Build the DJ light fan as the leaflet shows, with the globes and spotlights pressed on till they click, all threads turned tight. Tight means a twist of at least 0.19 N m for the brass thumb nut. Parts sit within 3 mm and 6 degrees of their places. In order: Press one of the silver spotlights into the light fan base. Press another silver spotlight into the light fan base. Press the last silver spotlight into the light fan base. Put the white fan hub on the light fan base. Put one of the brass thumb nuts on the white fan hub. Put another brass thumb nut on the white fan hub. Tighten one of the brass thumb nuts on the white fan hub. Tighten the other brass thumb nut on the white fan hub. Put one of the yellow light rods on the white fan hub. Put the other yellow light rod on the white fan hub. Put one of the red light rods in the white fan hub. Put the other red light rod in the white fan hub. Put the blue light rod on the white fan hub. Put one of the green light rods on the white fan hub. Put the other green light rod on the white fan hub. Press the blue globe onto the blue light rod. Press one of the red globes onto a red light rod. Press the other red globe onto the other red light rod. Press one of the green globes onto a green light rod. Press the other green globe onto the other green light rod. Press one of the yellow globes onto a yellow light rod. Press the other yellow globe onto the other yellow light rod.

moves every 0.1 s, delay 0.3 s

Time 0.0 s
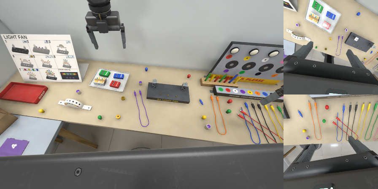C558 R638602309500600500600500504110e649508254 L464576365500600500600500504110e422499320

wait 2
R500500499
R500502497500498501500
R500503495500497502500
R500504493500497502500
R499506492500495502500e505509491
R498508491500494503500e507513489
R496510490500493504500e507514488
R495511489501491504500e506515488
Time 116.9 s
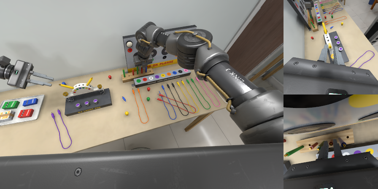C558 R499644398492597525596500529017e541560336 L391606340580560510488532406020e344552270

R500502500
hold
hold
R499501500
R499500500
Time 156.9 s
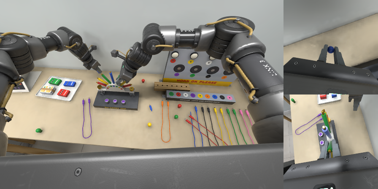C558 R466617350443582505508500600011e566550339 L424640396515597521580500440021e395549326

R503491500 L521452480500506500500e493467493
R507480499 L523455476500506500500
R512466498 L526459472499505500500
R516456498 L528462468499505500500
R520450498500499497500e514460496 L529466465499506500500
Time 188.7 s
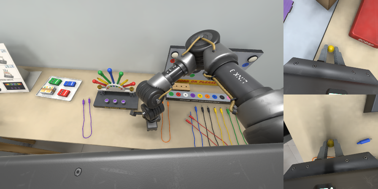C558 R510656303501600500491500600021e551560338 L267655301450587495490500600021e347568271

R500454501500499501500 L504453502498515488500
R499448505500499504500 L509448506498519487500
R498447509500500507500e525452500 L514448511498520486500
R497448515501500511500 L523452519499521486500e511477534
R496450520501500513500 L531456526500521487500e512476531
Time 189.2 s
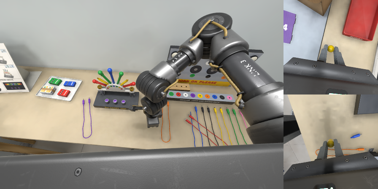C558 R509637304498600501490499600021e554544339 L269636303463593502512503599021e343555268

R495451525501500514500 L537462528501521488500e508475518
R494452529501500515500 L542466529502521488500e506475510
R492456534501500515500 L547473527503522488500e500477496
R490461538501500514500 L550478528504522488500e497479489
R487469543501500514500 L552482527505522488500e495482484
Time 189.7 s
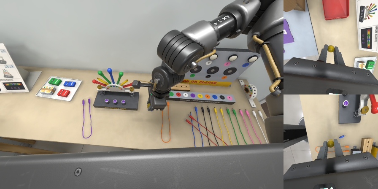C558 R507610315475597503491495599021e578525335 L285614315489599512549495587021e347542279

R483477547501500514500 L554486526506522488500
R478490546502500514500 L555487525508521489500
R473503542502500514500 L556489524509521490500e495496485
R470516531502500513500 L556491522510521490500e495497484
R470524520501500512500 L558492521511521490500
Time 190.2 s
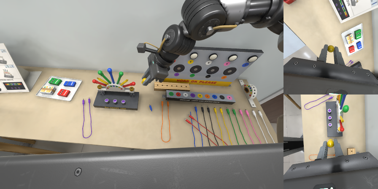C558 R499596338451587504492491599021e593528332 L313604329515596521576475560021e345535272

R476523510501501509500 L559494519512520490500
R484517504501501506500 L559494519513520490500
R492508500 L559495517514519491500
L559496516515518491500
L560497515516518491500
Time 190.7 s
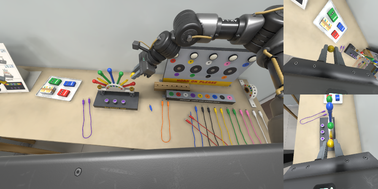C558 R486605348436577506495488599021e591544335 L343600340541587529586453521021e343536264

L559497514517517491500
L560498513517516492500
L560499512518516492500
L560499511519515492500
L559500509519513492500e500509502
